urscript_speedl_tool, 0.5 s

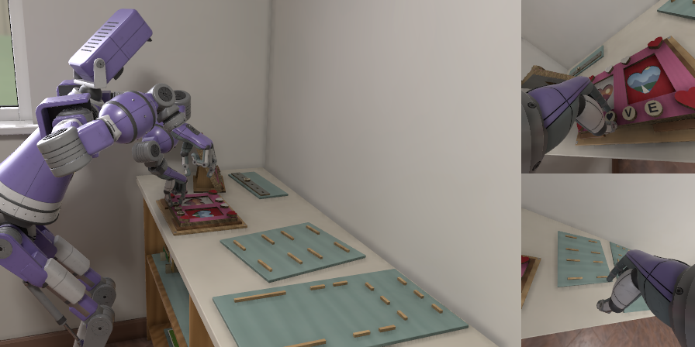R -153 409 1354, 0 100 0, 99 0 -11, 27, tips 15 18 125, 15 76 126, 6 43 74, -10 40 66. L -267 613 1670, -4 100 8, -75 2 -66, 12, tips 14 -28 124, 15 -66 126, 6 -44 71, -10 -40 63. Base. Camera 661, 1 29 96, 100 -4 0

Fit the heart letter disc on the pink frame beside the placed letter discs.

speedl(in_tool([0.000, 0.000, 0.000, 0.00, 0.00, 0.00]), a=5) # right
rq_move(182) # right
set_thumb([0.000, 0.000, 0.000]) # right
set_index([0.000, 0.000, 0.000]) # right
set_middle([0.000, 0.000, 0.000]) # right
set_ring([0.000, 0.000, 0.000]) # right
speedl(in_tool([0.000, 0.000, 0.003, 0.00, 0.00, 0.00]), a=5) # left
rq_move(208) # left
set_thumb([-0.001, 0.013, 0.000]) # left
set_index([0.000, -0.011, 0.001]) # left
set_middle([0.000, 0.000, 0.000]) # left
set_ring([0.000, 0.000, 0.000]) # left
set_base([0.000, 0.000, 0.000])
